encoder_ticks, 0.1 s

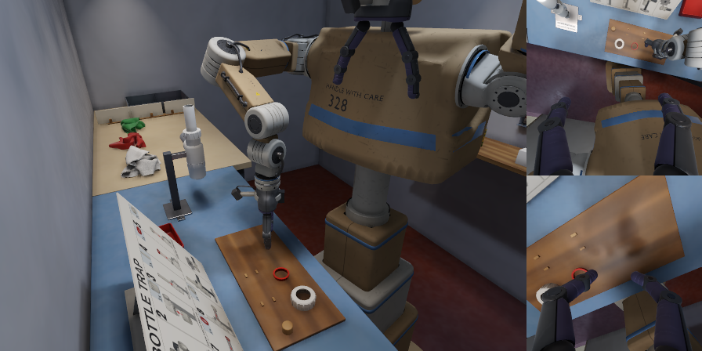R joints 97 -2 -121 97 -59 3 -37, 330 -71 68, 0 0 -100, -70 -71 0, 49, tips 0 -33 146, 0 33 146. L joints 157 13 -100 101 -84 64 -94, 255 131 471, 0 0 -100, 0 -100 0, 126, tips 0 75 146, 0 -74 147. Torso joints 601. Base. Camera 757 455 592, -55 -70 -46, -77 63 -3
3154,2027,675,3154,1382,2081,1623,49,0,-33,146,0,33,146,3831,2192,916,3197,1087,2781,977,126,0,75,146,0,-74,147,601,0,0,2048

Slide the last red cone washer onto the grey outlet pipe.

3154,2031,674,3158,1383,2079,1622,49,0,-33,146,0,33,147,3831,2187,916,3193,1088,2782,977,126,0,75,146,0,-74,147,601,14,41,2048
